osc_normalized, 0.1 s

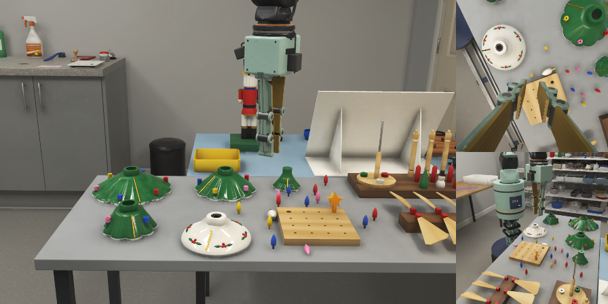R 745 -166 213, 0 -1 -100, 99 11 0, 25. Base. Camera -134 -677 513, 78 55 -30, 58 -81 1

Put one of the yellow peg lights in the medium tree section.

[0.001, 0.000, -0.062, 0.000, 0.000, 0.000, 0.71, 0.000, 0.000, 0.000]
